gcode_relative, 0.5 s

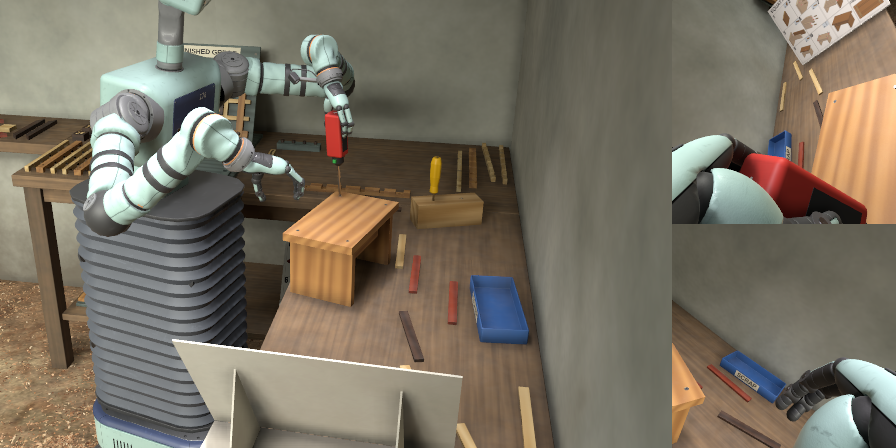R 513 -352 333, 1 37 -93, 91 39 16, 53, tips 13 7 105, 18 72 106, 4 72 105. L 458 81 331, 7 7 -100, -78 62 -1, 30, tips 32 -17 103, 14 -63 105, 3 -57 103. Base. Camera 1138 -1584 893, -35 84 -41, 92 39 2

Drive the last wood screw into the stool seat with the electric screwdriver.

T1 G91 G1 X0.7 Y0.1 Z-0.3 A0.0 B0.0 C0.0 S53.0
T2 G91 G1 X0.3 Y0.3 Z15.6 A0.0 B0.0 C0.0 S18.3
